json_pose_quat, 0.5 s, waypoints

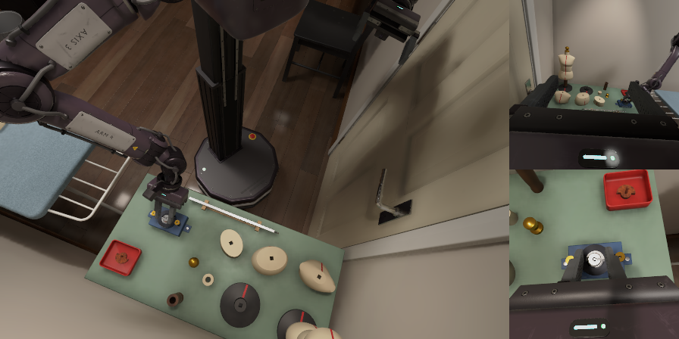R 225 -476 77, 30 -53 -79, -87 -50 0, 33. L 326 149 483, 40 -91 -7, -91 -41 10, 110. Base. Camera 500 -417 886, -26 31 -92, 63 77 8
{"right": {"position": [0.225, -0.476, 0.077], "rotation": [0.163, 0.820, -0.474, 0.276], "gripper": 0.033}, "left": {"position": [0.326, 0.149, 0.483], "rotation": [0.400, 0.632, -0.370, 0.551], "gripper": 0.110}, "base": [0.000, 0.000, 0.000]}

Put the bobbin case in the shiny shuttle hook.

{"right": {"position": [0.220, -0.466, 0.168], "rotation": [0.169, 0.816, -0.472, 0.289], "gripper": 0.070}, "left": {"position": [0.326, 0.150, 0.483], "rotation": [0.400, 0.631, -0.370, 0.552]}}
